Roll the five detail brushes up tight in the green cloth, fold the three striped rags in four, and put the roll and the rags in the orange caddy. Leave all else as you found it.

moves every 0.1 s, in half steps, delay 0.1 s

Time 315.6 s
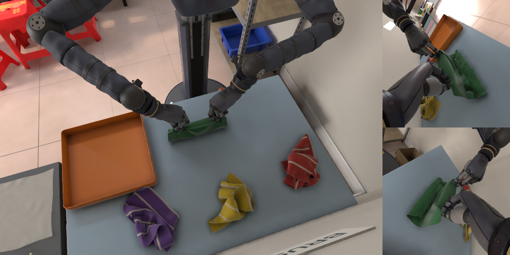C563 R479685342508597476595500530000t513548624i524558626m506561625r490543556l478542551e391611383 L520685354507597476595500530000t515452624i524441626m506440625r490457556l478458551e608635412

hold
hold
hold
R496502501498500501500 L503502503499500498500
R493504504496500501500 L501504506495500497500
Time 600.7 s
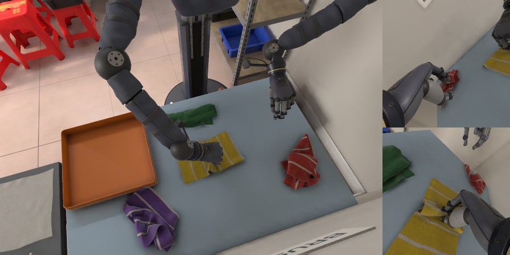C563 R511712324500600500595500530000t515534626i524549625m507551626r490541566l478539560e442618356 L571682355513591460490542590025t515474624i524433626m506433626r490460566l479461560e629610422

Rt502520493i498493497m499492495
R500506500r500500497
Rt502519493r500500497l500500498
R500508500l500500498
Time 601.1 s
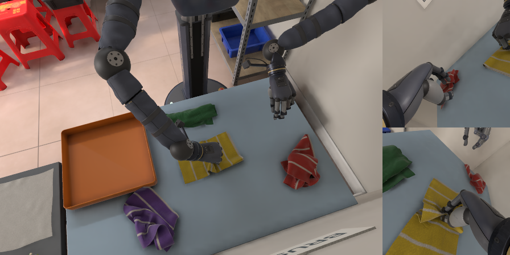C563 R510712323500600500596500530000t514537625i524548625m506551625r490541563l479539557e442618356 L571682355513591460490542590025t515474624i524433626m506433626r490460566l479461560e629610422

Rr499500497l501501498
Rm499492496r499500497l501501498
Rl500501498
Rr500501497l500500498
Rl500500498
Rl500501498
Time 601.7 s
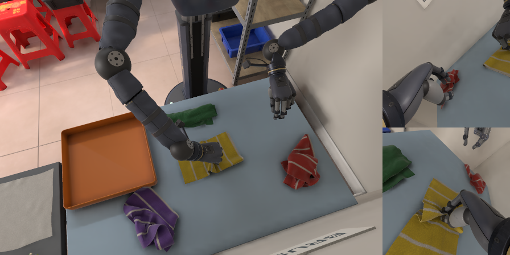C563 R511712323500600500596500530000t514536625i524548625m505551625r490541558l479540553e442618356 L571682355513591460490542590025t515474624i524433626m506433626r490460566l479461560e629610422

Rr500501499
hold
Rr500501499
Rr500501499
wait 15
R498502501
R498494501
R500486500
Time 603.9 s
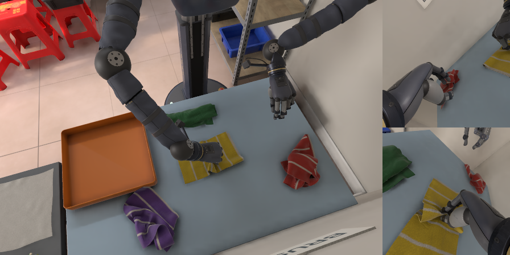C563 R510712324500600500595500530000t514537625i524548625m505550625r490543556l478541551e442618356 L571682355513591460490542590025t515474624i524433626m506433626r490460566l479461560e629610422

R500474500
R500464500
R500458500
R500456502
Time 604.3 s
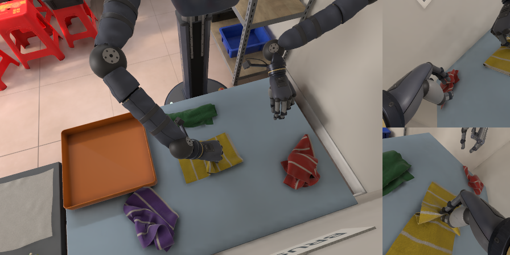C563 R510707324500600500596500530000t514537625i524548625m505550625r490543556l478541551e439614355 L571682355513591460490541590025t515474624i524433626m506433626r490460566l479461560e629610422

R500456500
R500454500
R500454500
R500454502
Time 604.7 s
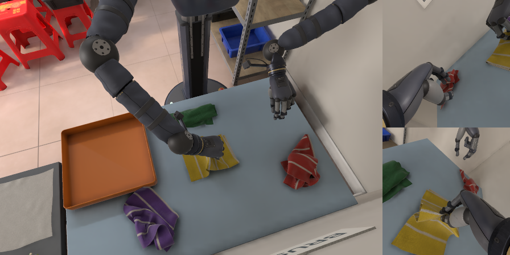C563 R510697324500600500595500530000t514537625i524548625m505550625r490543556l478541551e436607354 L571682355513591460490541590025t515474624i524433626m506433626r490460566l479461560e629610422

R500454502
R500454500
R498456500
R500460502
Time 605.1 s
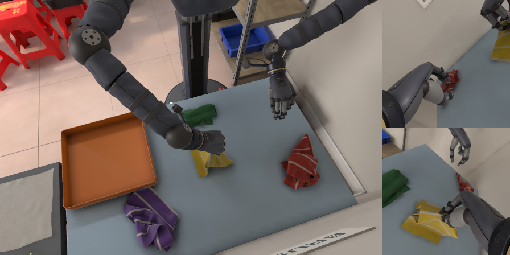C563 R510687324500600500596500530000t514537625i524548625m505550625r490543556l478541551e434600354 L571682355513591460490541590025t515474624i524433626m506433626r490460566l479461560e629610422

R500466502
R500474500
R500480500
R500488500
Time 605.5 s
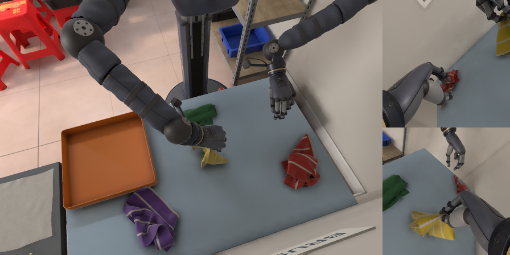C563 R510679324500600500595500530000t514537625i524548625m505550625r490543556l478541551e432595355 L571682355513591460490541590025t515474624i524433626m506433626r490460566l479461560e629610422

hold
R500500500
hold
hold
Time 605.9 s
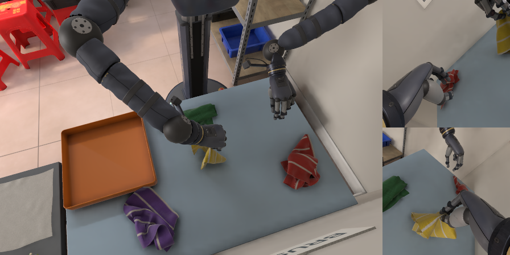C563 R510678324500600500596500530000t514537625i524548625m505550625r490543556l478541551e431594355 L571682355513591460490541590025t515474624i524433626m506433626r490460566l479461560e629610422

hold
hold
hold
hold
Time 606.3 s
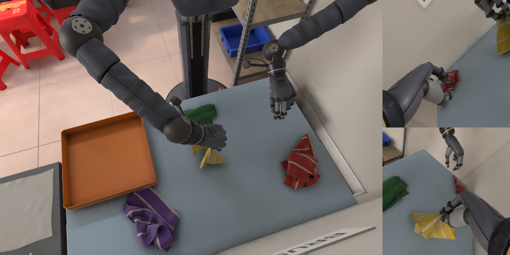C563 R510678324500600500595500530000t514537625i524548625m505550625r490543556l478541551e431594355 L571682355513591460490541590025t515474624i524433626m506433626r490460566l479461560e629610422

hold
hold
hold
hold
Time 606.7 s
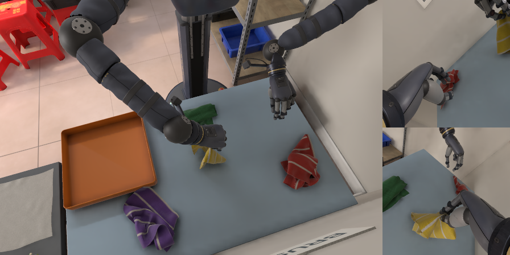C563 R510678324500600500595500530000t514537625i524548625m505550625r490543556l478541551e432594355 L571682355513591460490541590025t515474624i524433626m506433626r490460566l479461560e629610422

hold
hold
hold
hold
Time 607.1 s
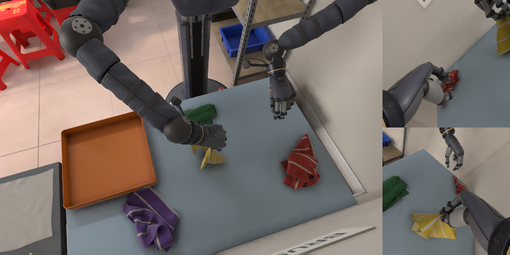C563 R510678324500600500595500530000t514537625i524548625m505550625r490543556l478541551e432594355 L571682355513591460490541590025t515474624i524433626m506433626r490460566l479461560e629610422

hold
hold
hold
hold
